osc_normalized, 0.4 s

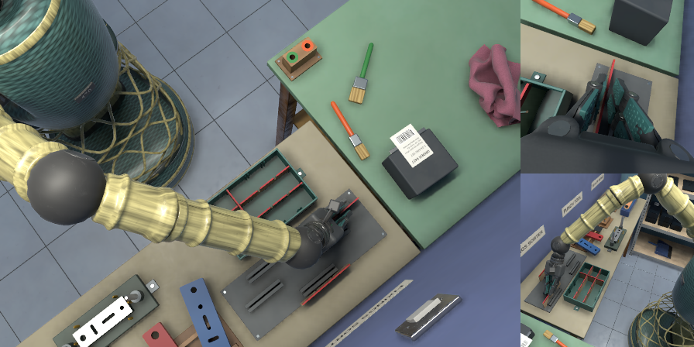R 848 190 69, 8 59 -81, 99 -14 0, 14. Camera 813 -39 1343, -13 14 -98, 75 67 -1

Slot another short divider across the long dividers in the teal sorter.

[0.000, 0.000, 0.000, 0.000, 0.000, 0.000, 1.00]
